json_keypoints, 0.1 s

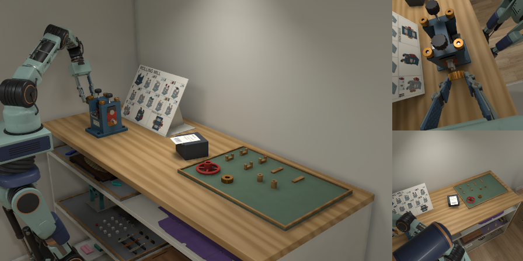R 483 347 149, -1 -44 -90, -100 0 1, 40. Base. Camera -516 -1747 830, 59 72 -36, 77 -63 -1
{"arm": {"points": [484.2, 400.2, 256.4, 513.5, 347.0, 148.6, 453.1, 346.9, 149.1]}, "base": [0.0, 0.0, 0.000]}

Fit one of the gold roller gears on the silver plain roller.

{"arm": {"points": [494.4, 399.7, 245.8, 520.3, 346.5, 138.4, 469.3, 346.0, 138.4]}, "base": [0.0, 0.1, 0.000]}
